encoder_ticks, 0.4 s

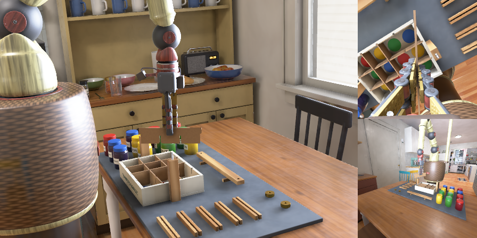R joints -4 36 2 135 1 9 19, 421 27 228, -4 0 -100, -28 -96 1, 2. Torso joints 404. Camera 224 -1235 608, 17 95 -26, 98 -20 -7
2007,2461,2065,3581,2064,2155,2261,2,404

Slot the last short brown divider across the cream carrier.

1949,2514,2109,3559,2098,2087,2079,0,404
